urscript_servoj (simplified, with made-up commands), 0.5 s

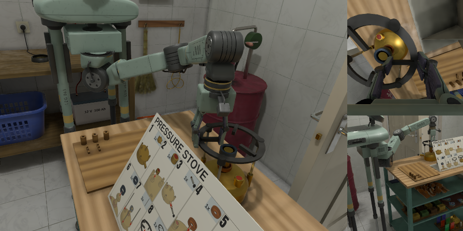R joints -50 111 79 65 76 109 4, 797 161 196, 0 1 -100, -38 -93 -1, 58. Torso joints 607. Base. Camera 1225 -196 563, -76 43 -49, 46 89 7
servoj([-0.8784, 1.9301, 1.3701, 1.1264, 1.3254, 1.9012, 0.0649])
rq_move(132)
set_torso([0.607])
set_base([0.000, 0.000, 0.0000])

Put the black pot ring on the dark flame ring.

servoj([-0.8870, 1.9183, 1.3757, 1.1510, 1.3321, 1.8852, 0.0541])
rq_move(152)
set_base([0.000, 0.000, 0.0001])
